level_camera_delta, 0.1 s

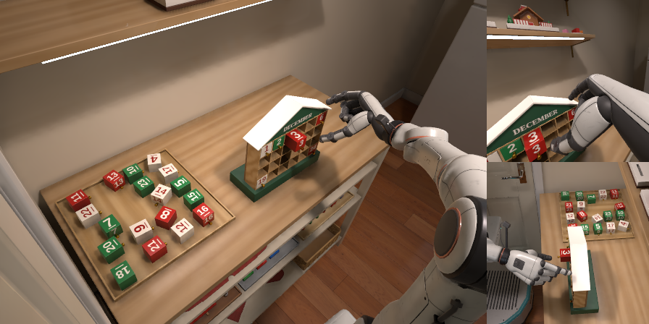R 286 580 777, -68 62 40, 23 -34 91, 77, tips 21 -1 176, 22 133 178, 9 62 106, -14 57 94, -30 55 84. Base. Camera 852, 4 71 71, 100 -6 0

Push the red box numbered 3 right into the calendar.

R493504514504493502501t500500500i500500500m500500500r500500500l501500499 B500500500
